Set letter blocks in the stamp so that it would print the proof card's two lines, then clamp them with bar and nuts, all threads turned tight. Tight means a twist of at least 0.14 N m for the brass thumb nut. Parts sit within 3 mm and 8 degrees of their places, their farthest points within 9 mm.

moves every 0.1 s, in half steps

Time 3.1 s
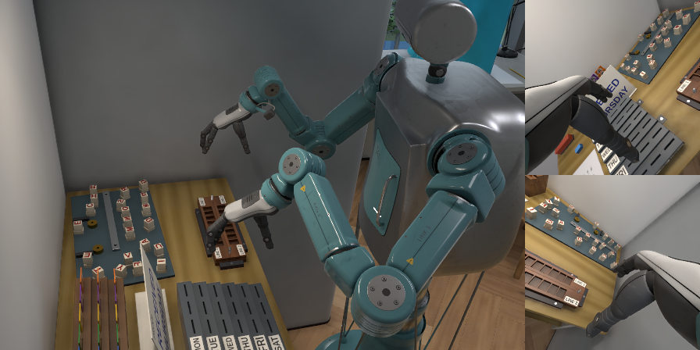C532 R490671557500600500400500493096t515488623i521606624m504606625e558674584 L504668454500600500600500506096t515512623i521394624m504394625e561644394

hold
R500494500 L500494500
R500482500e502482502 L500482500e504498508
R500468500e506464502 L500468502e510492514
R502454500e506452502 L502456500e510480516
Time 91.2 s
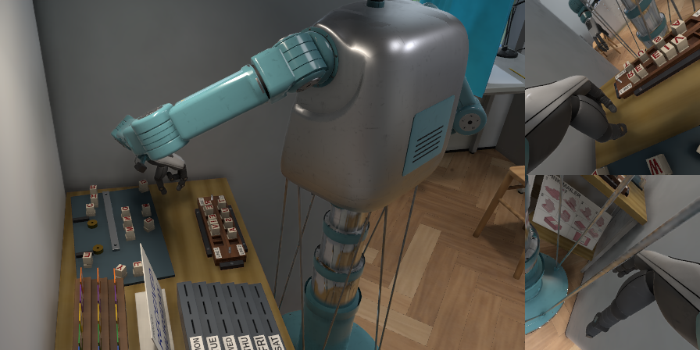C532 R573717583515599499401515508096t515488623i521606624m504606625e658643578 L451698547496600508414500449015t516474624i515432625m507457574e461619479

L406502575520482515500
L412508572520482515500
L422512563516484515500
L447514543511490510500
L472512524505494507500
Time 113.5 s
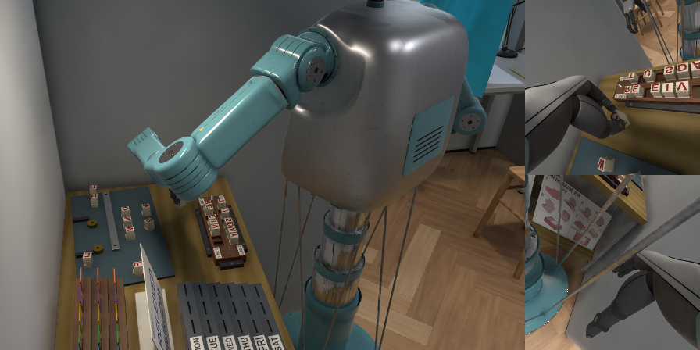C532 R573717583515599499401515508096t515488623i521606624m504606625e658643578 L464694529499600500445500416006t515468624i516439626m507455562e477623450

L577502500500586498500
L571508499498580500500
L563512499498570500500
L542512500500548500500
L524510500500526500500
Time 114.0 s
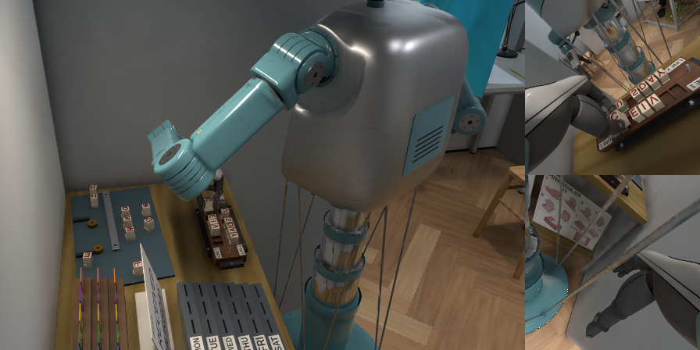C532 R573717583515599499401515508096t515488623i521606624m504606625e658643578 L481696529500600501405500468006t515468624i516439626m507455562e475629460

L508506499498510500500
hold
L500502500500500498500
hold
L500500500500500500500
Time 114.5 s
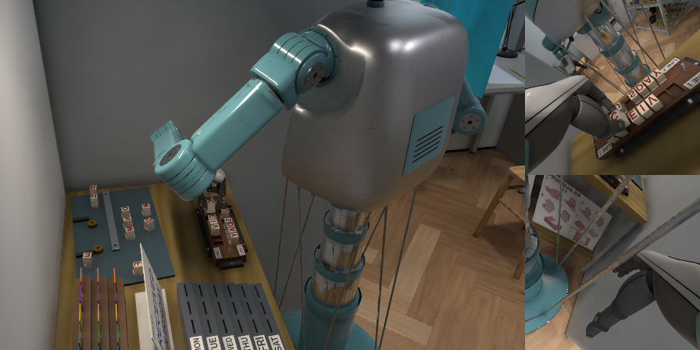C532 R573717583515599499401515508096t515488623i521606624m504606625e658643578 L482697529500600500404500472006t515468624i516439626m507455562e475630461

L500502500
L500510500502498498500
L498520500505496495500
L498526500
L500526502502498498500
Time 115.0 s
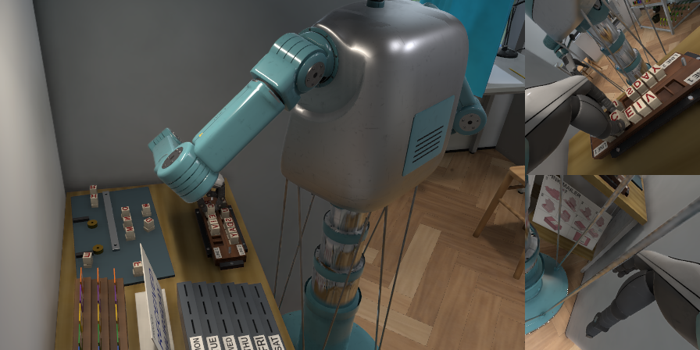C532 R573717583515599499401515508096t515488623i521606624m504606625e658643578 L482701529503600502404503471006t515468624i516439626m507455562e476631461

L500522502
L500516500
L500512500
L500512500
hold
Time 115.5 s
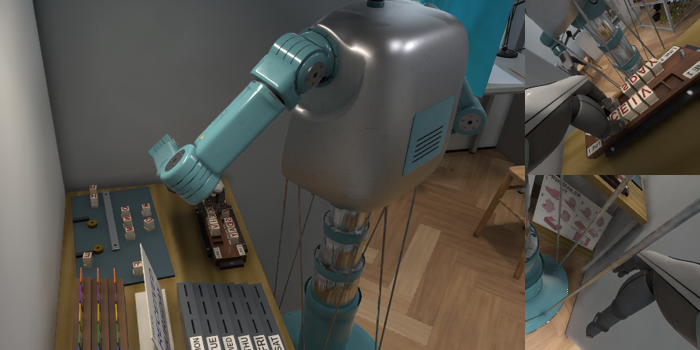C532 R573717583515599499401515508096t515488623i521606624m504606625e658643578 L482705529503600503405503470006t515468624i516439626m507455562e477633462

hold
hold
L500500500t501492498i501509497
L500502500t500499500i500501500
L498502500t500501500i500499500
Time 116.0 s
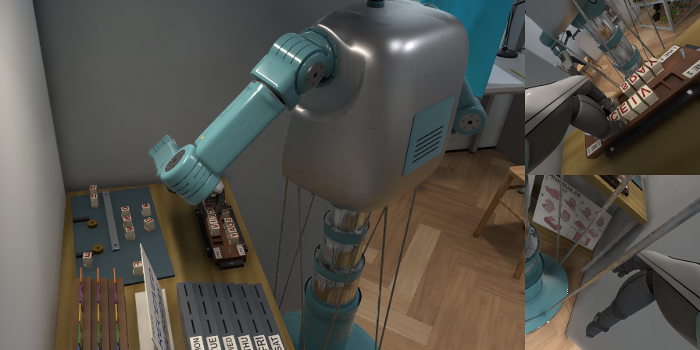C532 R573717583515599499401515508096t515488623i521606624m504606625e658643578 L482705529503600503405503470007t515469625i516438626m507455562e478633462

Lt500502500i500498500
L498500500t500502500i500498500
L498498500t500503500i500498500
L498492500t500505500i500495500m500501504
L498486500t500503500i499496500m500502507
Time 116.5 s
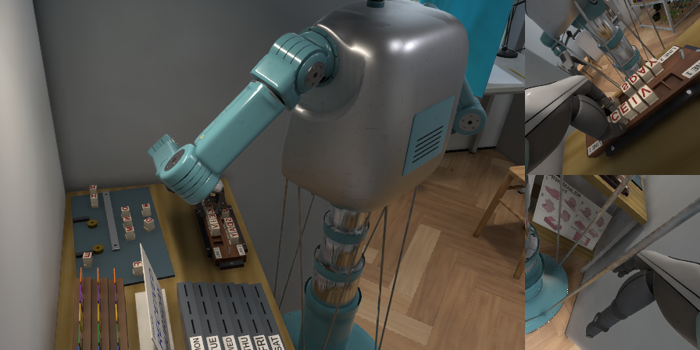C532 R573717583515599499401515508096t515488623i521606624m504606625e658643578 L481704529503600503405503470013t515473625i516433626m507456564e477633462

L502474500t500502500i499498500m500502508
L500466502500498500500m499501507
L485472504502492500500m500500502
L462486508504482501500m500500502
L431496516506468503500m500500502
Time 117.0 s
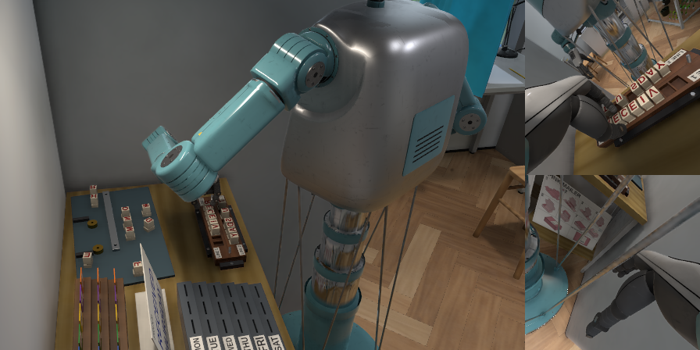C532 R573717583515599499401515508096t515488623i521606624m504606625e658643578 L476698531502600505408503462014t515474624i515432626m507457571e476630460

L405498524507454505500i500500499
L393500528507448507500
L389500528507446507500m500499501
L389500528507444509500m500499501
L388500530506444511500
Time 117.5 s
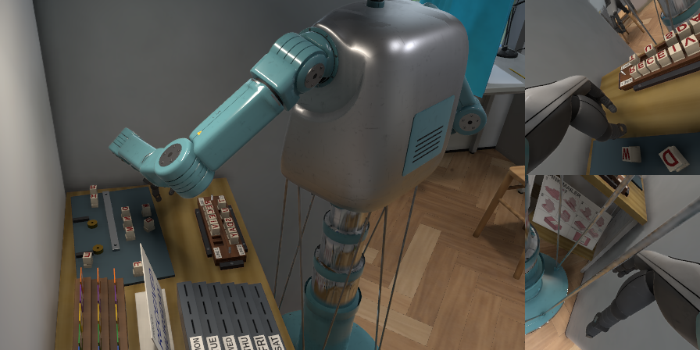C532 R573717583515599499401515508096t515488623i521606624m504606625e658643578 L447698538492599510436502423015t515474624i515432625m507457574e474630463

L388500532504444511500
L386500531504444511500
L386502531504446513500
L388502532502446512500
L388500532500444512500
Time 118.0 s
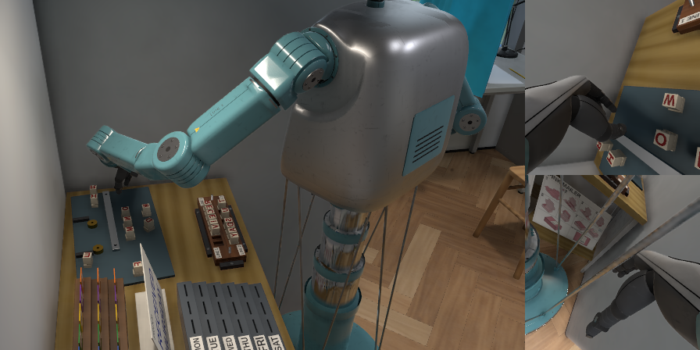C532 R573717583515599499401515508096t515488623i521606624m504606625e658643578 L416698546479598505482501402015t515474624i515432625m507457574e471632475

L388500532500444512500
L396506531498450512500
L411512527498456512500
L440514519497470508500
L468510511497484506500
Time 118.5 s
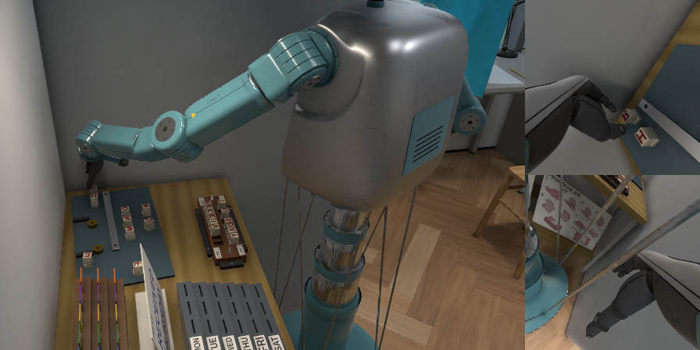C532 R573717583515599499401515508096t515488623i521606624m504606625e658643578 L394700552472596495519500402015t515474624i515432625m507457574e467630494

L487506506499494504500
L496502501
hold
hold
L508508501
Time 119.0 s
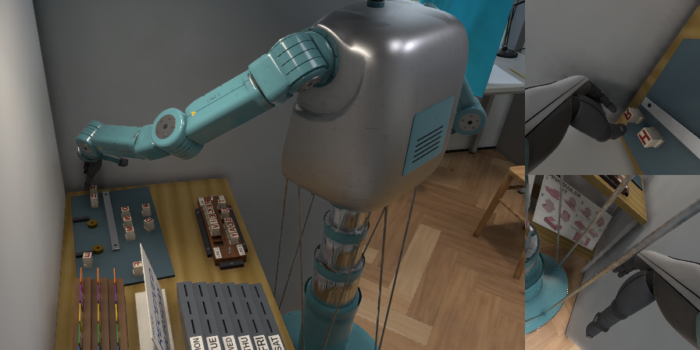C532 R573717583515599499401515508096t515488623i521606624m504606625e658643578 L393701552471596494521500402015t515474624i515432625m507457574e466630497

L516514504
L517520505
L512522504
L506520501
L502514500
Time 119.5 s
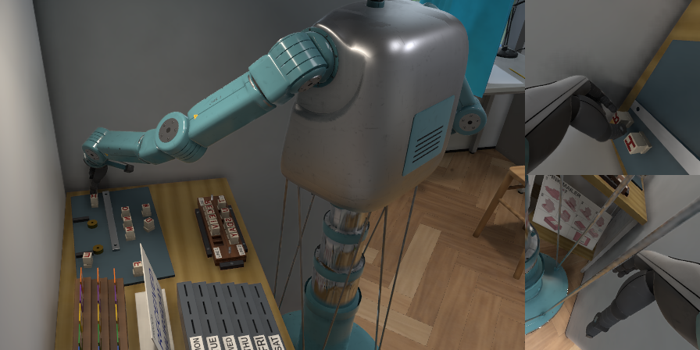C532 R573717583515599499401515508096t515488623i521606624m504606625e658643578 L396706553471596494521500402015t515474624i515432625m507457574e468632497

hold
hold
hold
L500502500t500494500i500504500
Li501509500
Li500504500
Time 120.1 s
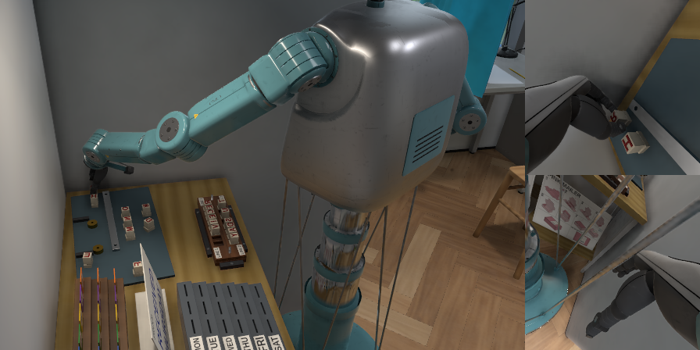C532 R573717583515599499401515508096t515488623i521606624m504606625e658643578 L396707553471596494521500402008t515470625i515436625m507457574e468632498

Lt500495500i500504500
Lt501497499i500502499
L498498500t501491497i501509497m500500498
L500492500t501486495i502514495m500500497
L500484500t501485495i502515495m500500497
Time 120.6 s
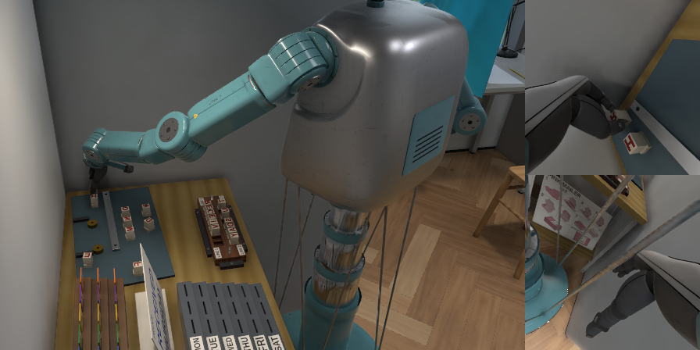C532 R573717583515599499401515508096t515488623i521606624m504606625e658643578 L396705553471595494521500402005t515467624i515438625m507456572e468632498

L500468500m500500497
L500452500m500500497
L504450499500502500500m500500497
L513458496500506500500m500500497
L538476488500516500500e502496444
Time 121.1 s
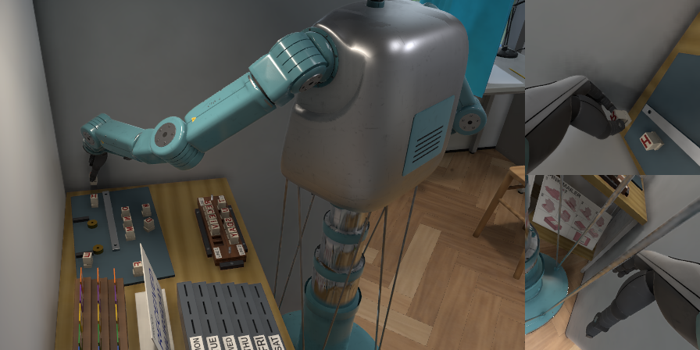C532 R573717583515599499401515508096t515488623i521606624m504606625e658643578 L398694553470595495517500402005t515467624i515438625m507456568e467631489

L566490480500530500500m500500497
L595498472500542498500
L612500468500548498500m500500497
L617500465500552498500
L619502465500554498500
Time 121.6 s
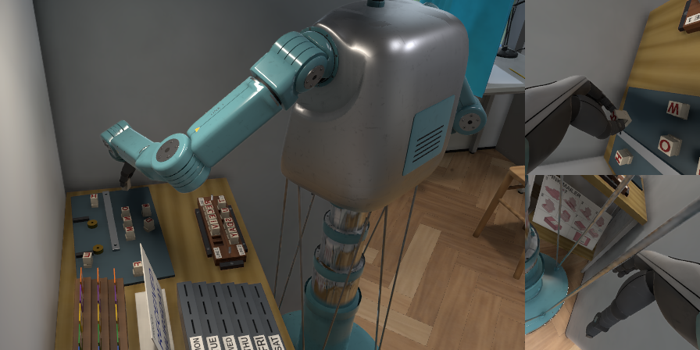C532 R573717583515599499401515508096t515488623i521606624m504606625e658643578 L425694545471595506477500403005t515467624i515438625m507456564e472630467

L619502465500554498500m500499498
L619500465500554498500
L617500465500554498500
L616500467502554498500
L616500467502554498500
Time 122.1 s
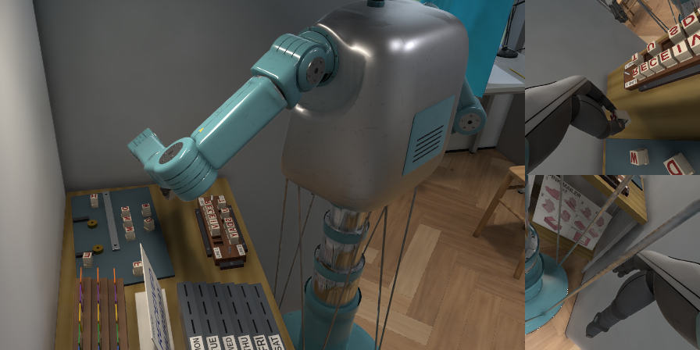C532 R573717583515599499401515508096t515488623i521606624m504606625e658643578 L456694536478595520434500425006t515467624i515438625m507455562e477624452

L616500467500554500500
L616500467500552500500
L614502467500552498500
L606508469500548498500
L591512473500542498500
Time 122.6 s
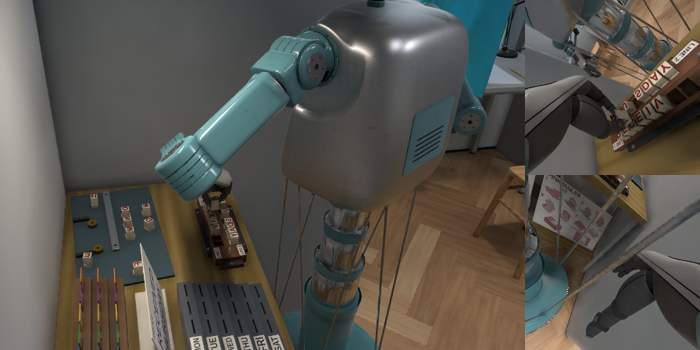C532 R573717583515599499401515508096t515488623i521606624m504606625e658643578 L487695528489595528407500462006t515467624i515438625m507455562e479619445

L562514481500530498500
L534512491500516498500
L512506498500506500500
hold
L500500500498500500500
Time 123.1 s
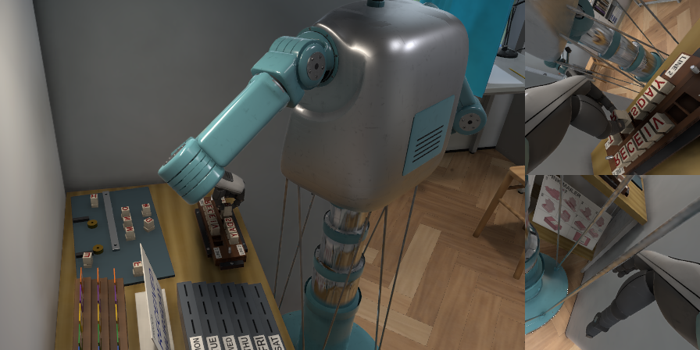C532 R573717583515599499401515508096t515488623i521606624m504606625e658643578 L493697526492595529404500473006t515467624i515438625m507455562e480621445

hold
hold
L498510502502500498500
L498522502
L498528500502500498500
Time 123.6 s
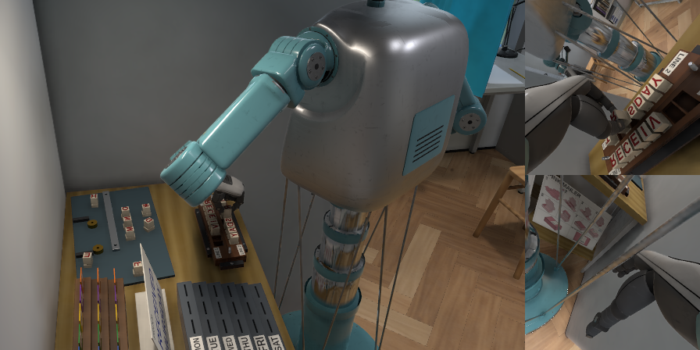C532 R573717583515599499401515508096t515488623i521606624m504606625e658643578 L493700526493595529404502473006t515467624i515438625m507455562e481622446

L498526500
L500520500
L500516500
L500514500
L500512500
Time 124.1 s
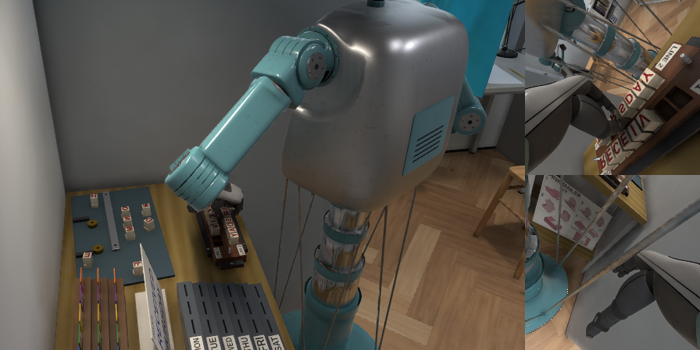C532 R573717583515599499401515508096t515488623i521606624m504606625e658643578 L493705526493595530404502473006t515467624i515438625m507455562e482626447

hold
hold
hold
L498502500t500493498i501507498
Lt499500500i500501500
L502502500t500501500i500499500
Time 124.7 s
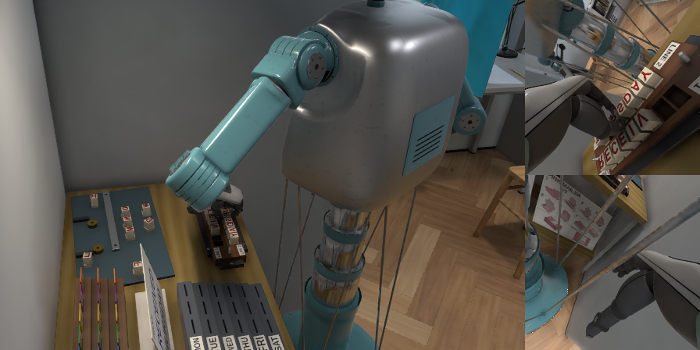C532 R573717583515599499401515508096t515488623i521606624m504606625e658643578 L493705526493595530404502473007t515468624i515437625m507455562e483626447

Lt500502500i500498500
L502500500t500502500i500498500
L502496500t500502500i500497500
L502492500t500502500i500498500
L500486500t500503500i500499500m500500501
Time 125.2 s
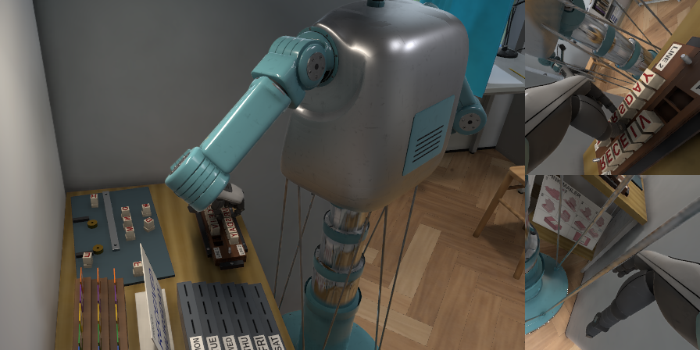C532 R573717583515599499401515508096t515488623i521606624m504606625e658643578 L493704527493595530404502473012t514471624i515434625m507455562e483626447

L498476500m500501506
L496468499500496500500i500499500m500500507
L488472498498486500500t501501500m499500507
L476484496496474499500t501501500
L461494492494454497500
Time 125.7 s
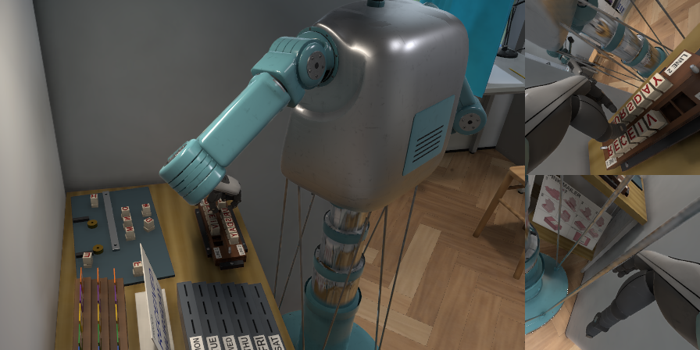C532 R573717583515599499401515508096t515488623i521606624m504606625e658643578 L489698526490596527409501459014t515474624i515432625m506456570e481620444

L447498492493434495500m500500502
L437498490491424495500m500500502
L433498490491422493500m500500502
L433500488493420491500m500500502
L431500488495420491500m500500502
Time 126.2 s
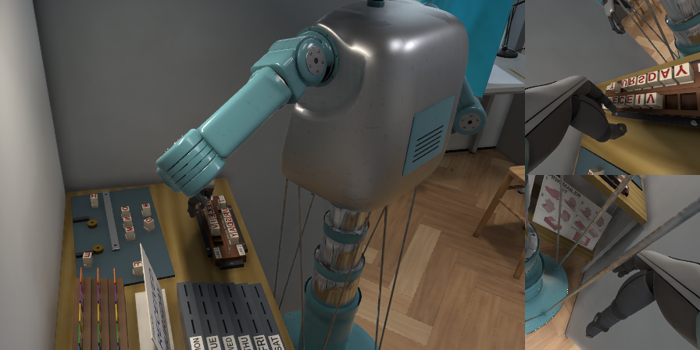C532 R573717583515599499401515508096t515488623i521606624m504606625e658643578 L472698522484598509457501410014t515474624i515432625m506456573e481613439

L431500490496420489500
L431500490498420490500
L431500490500418490500m500500501e560556489
L431500488500418488500e576574495
L430500483502418488500
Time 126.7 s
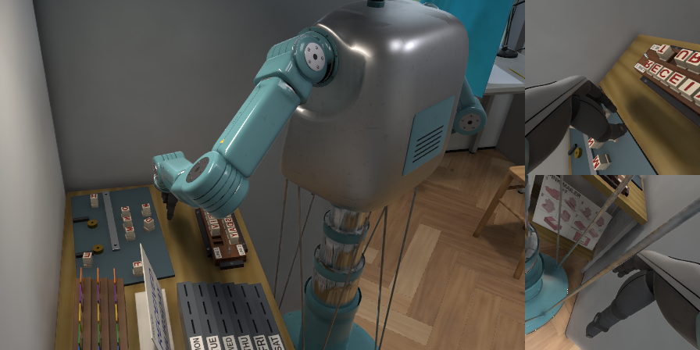C532 R573717583515599499401515508096t515488623i521606624m504606625e658643578 L454698519492600498529501404014t515474624i515432625m506456574e491621437

L429502485503420490500
L437508488503426490500
L447514490503436492500
L465514493503456496500
L482510497502476498500
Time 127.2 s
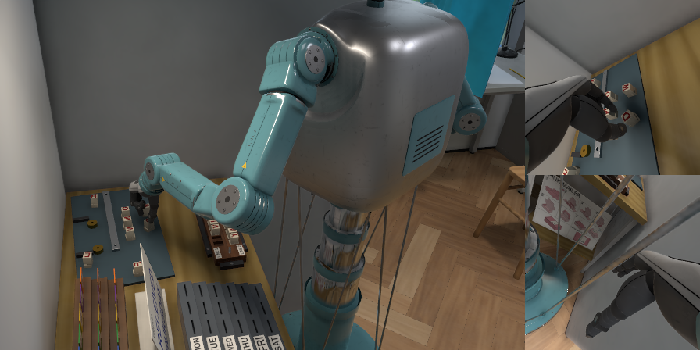C532 R573717583515599499401515508096t515488623i521606624m504606625e658643578 L440700516500600500575500433014t515474624i515432625m506456574e504638445

L494506501
L500504500500498500500
hold
hold
L505506507
L510512514
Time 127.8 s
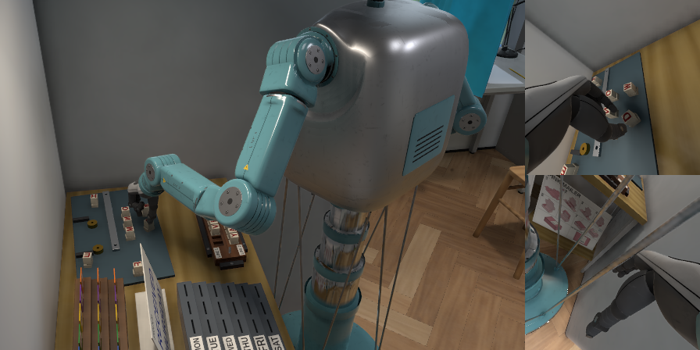C532 R573717583515599499401515508096t515488623i521606624m504606625e658643578 L440701516500600500576500435014t515474624i515432625m506456574e505640446

L510518514
L507520509
L504518503
L502514500
L500508500
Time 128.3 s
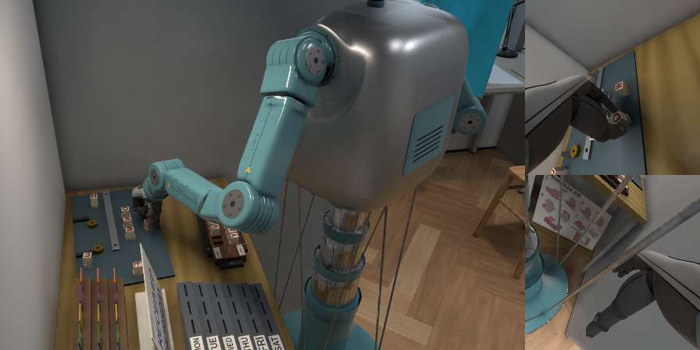C532 R573717583515599499401515508096t515488623i521606624m504606625e658643578 L442706518500600500576500435014t515474624i515432625m506456574e507642449

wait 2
Lt500498500i500501500
L500502500t500496500i500503500
hold
Lt500496500i500504500
Lt500497500i500504500
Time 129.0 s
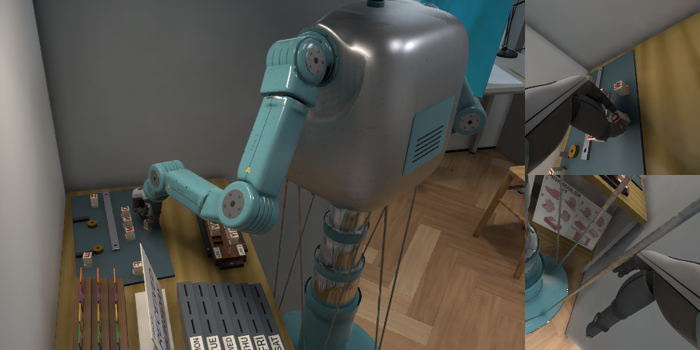C532 R573717583515599499401515508096t515488623i521606624m504606625e658643578 L442706518500600500576500435009t515470624i515435625m506456574e507642449

L500498500t500497500i500504500
L500492500t500497500i500504500
L500482500t500499500i500502500
L500464500t500493498i501507498m500500498
L500450500t501487496i502512496m500500497
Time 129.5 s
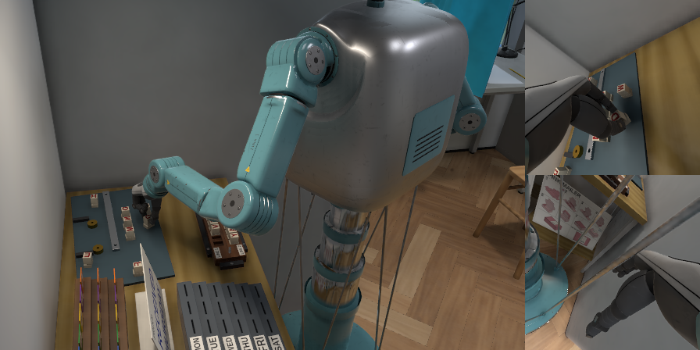C532 R573717583515599499401515508096t515488623i521606624m504606625e658643578 L442702518500600500576500435006t516468624i515438625m506456574e506641448

L502450500500504500500t501486495i502514495
L504460499500510500500t501485495i502515495m500500497
L513478496500530498500m500500497
L522490491500550500500m500500497
L530498488500568500500m500500497
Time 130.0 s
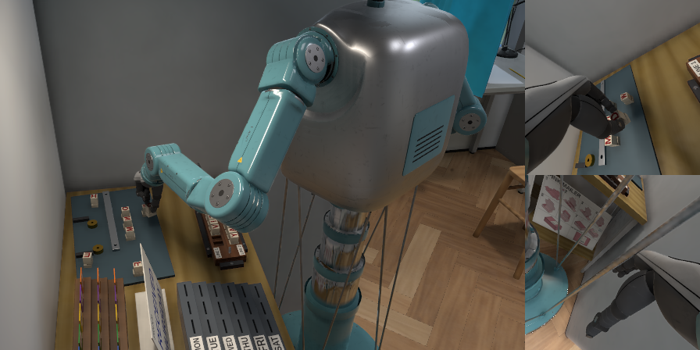C532 R573717583515599499401515508096t515488623i521606624m504606625e658643578 L445694517500600500561500420004t515467624i515439625m506456569e500632440

L536502487500580498500e420400468
L536500487500584498500m500500497e423410488
L536500487500586500500e445444504
L536500487500586500500e468482513
L538500488500586498500m500500497
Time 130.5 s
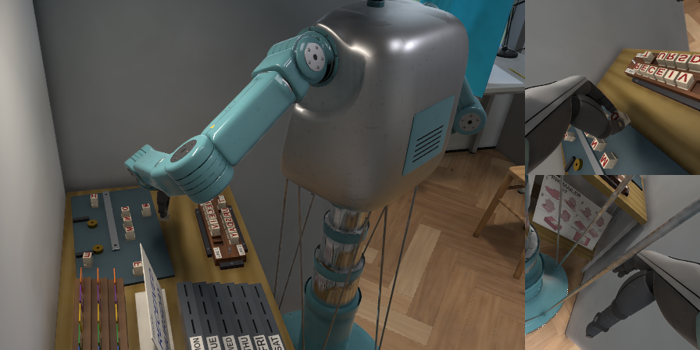C532 R573717583515599499401515508096t515488623i521606624m504606625e658643578 L454694514499600499489499401004t515467624i515439625m506456566e484614437

L538498488500586498500
L538500490500586498500
L538500490500586500500
L538500488500586500500
L538500488500586498500
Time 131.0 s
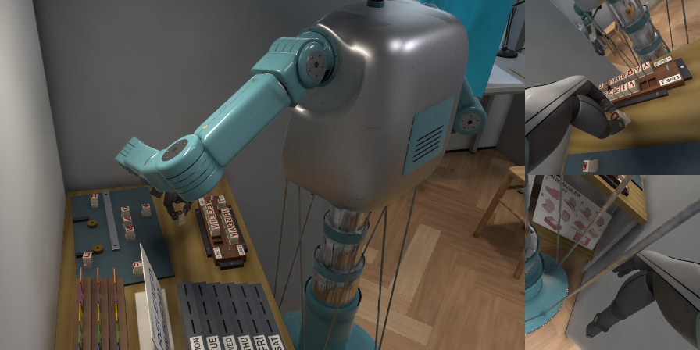C532 R573717583515599499401515508096t515488623i521606624m504606625e658643578 L465694511500600500422500438004t515467624i515439625m507456563e479618444

L536500487500586498500
L536500487500586500500
L538500488500586500500
L538500488498586500500
L538500490498584500500
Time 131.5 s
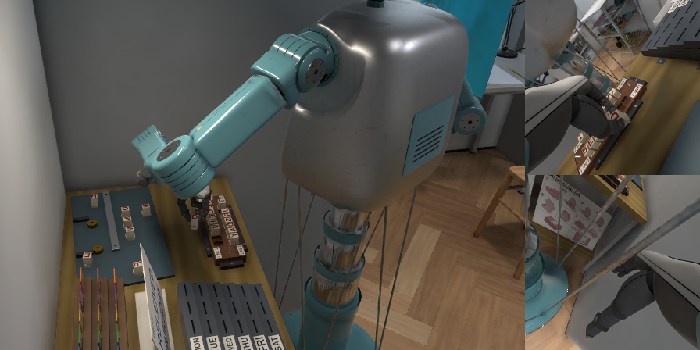C532 R573717583515599499401515508096t515488623i521606624m504606625e658643578 L475694507500600500401500513004t515467624i515439625m507456563e475623453

L538500490500584500500
L538500490500584500500e490510527
L538500488500584500500e482498528
L536500487498584500500e475490531
L534506489498578500500e473490532
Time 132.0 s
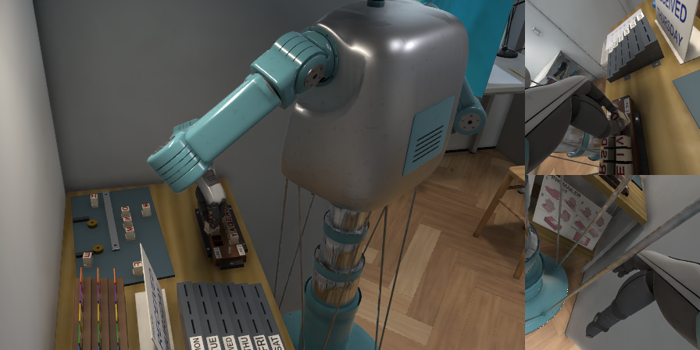C532 R573717583515599499401515508096t515488623i521606624m504606625e658642578 L485694504500600500439500579004t515467624i515439625m507456563e471625460

L532512491500568498500e477494531
L522514491500546498500e487498522
L513512494498524500500e494500515
L506506499498510500500
L502502500
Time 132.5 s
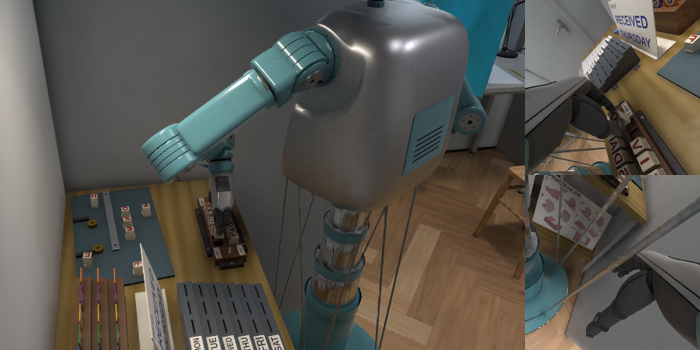C532 R573717583515599499401515508096t515488623i521606624m504606625e658643578 L490697503500600499473501596004t515467624i515439625m507456563e468624466

hold
hold
L498510500498498498500
L498522502497498495500
L499526504496498497500
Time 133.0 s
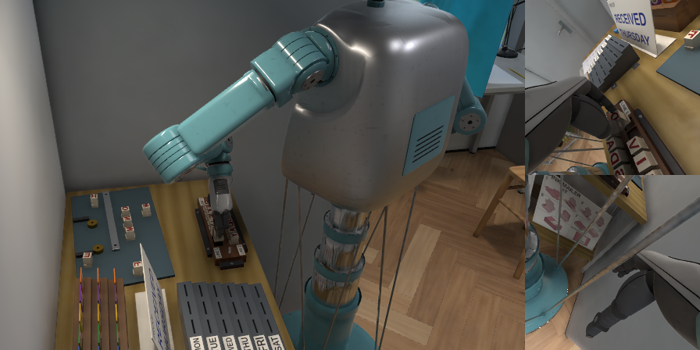C532 R573717583515599499401515508096t515488623i521606624m504606625e658643578 L489700503502600497472503596004t515467624i515439625m507456563e468625467

L502524502
L500520500
L500518500
L500514500
L500512500
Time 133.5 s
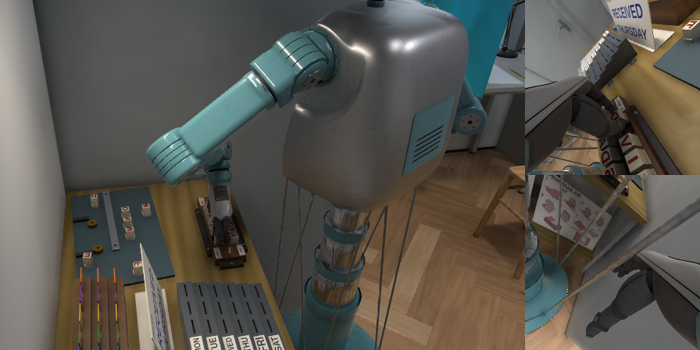C532 R573717583515599499401515508096t515488623i521606624m504606625e658643578 L489704503502600497472503596004t515467624i515439625m507456563e469628469

hold
hold
hold
L500500500t501493498i501507498
L500502500t500499500i500501500
Lt500501500i500499500
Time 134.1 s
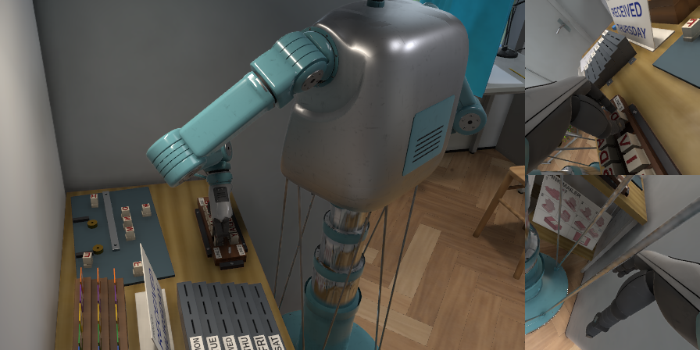C532 R573717583515599499401515508096t515488623i521606624m504606625e658643578 L489705503502600497472503596005t515467624i515438625m507456563e470628469

Lt500502500i500499500
Lt500502500i500498500
L500498500t500503500i500498500
L500492500t500504500i500496500
L500482500m500500502
L498472500t500503500
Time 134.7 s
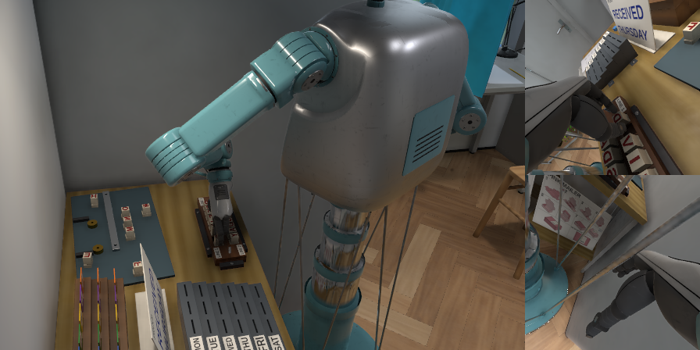C532 R573717583515599499401515508096t515488623i521606624m504606625e658643578 L489702503502600497472503596013t515472624i515433625m506456564e469627468

L492466497m500501507e484478496
L471474492499502504500i500499500m500502505e479468495
L444488483499504510500m500500507
L413496475496506514500
L392500467497508518500m500499504
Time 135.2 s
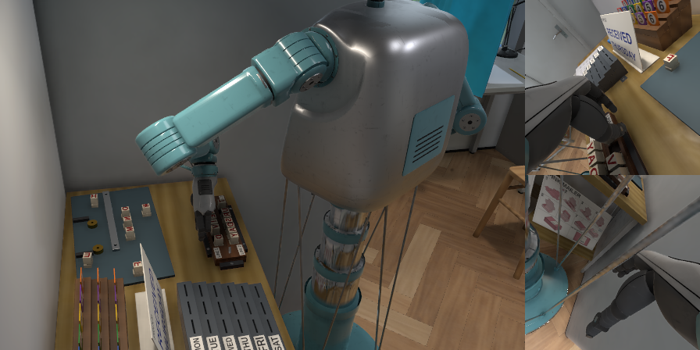C532 R573717583515599499401515508096t515488623i521606624m504606625e658643578 L475698499494600496475503597014t515473624i515432625m507457572e465620466

L382500464497508520500
L380500464497508520500
L380500464497508522500t500501500
L382500464497510522500
L382500464497510520500
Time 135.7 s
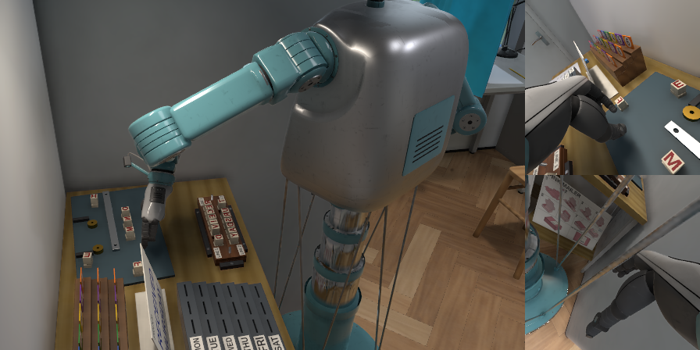C532 R573717583515599499401515508096t515488623i521606624m504606625e658643578 L442698489476597494482502598015t515474624i515432625m507457574e463613462

L382502464499508520500
L390508467499508520500e483476516
L403512471499508518500e473468532
L430512479500506514500e477476533
L461510488e489490519
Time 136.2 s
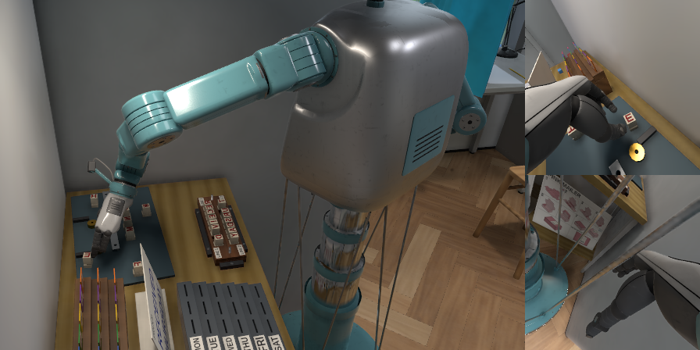C532 R573717583515599499401515508096t515488623i521606624m504606625e658643578 L417700482462592495488500599015t515474624i515432625m507457574e459607466

L486506496e497498508
L498502500
L500500500500500502500
hold
hold
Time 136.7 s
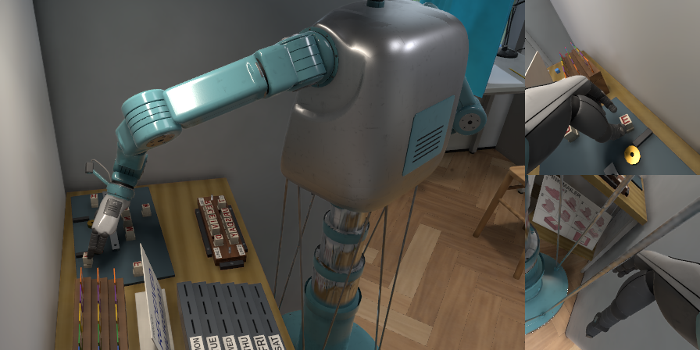C532 R573717583515599499401515508096t515488623i521606624m504606625e658643578 L416701481461592495488500599015t515474624i515432625m507457574e459607467

L494508499e494496513
L486514500e490494525
L482518499e492500527
L488520500e497506522
L494518499e500508514
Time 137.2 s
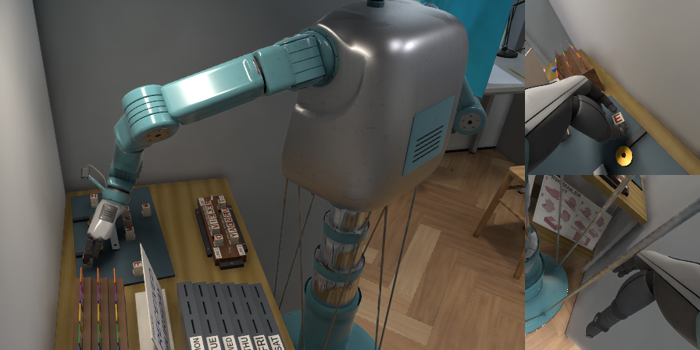C532 R573717583515599499401515508096t515488623i521606624m504606625e658643578 L413705481461592495488500599015t515474624i515432625m507457574e457607473

L498512500e501506508
L500506500
hold
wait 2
L500502500t501496500i500505500
hold
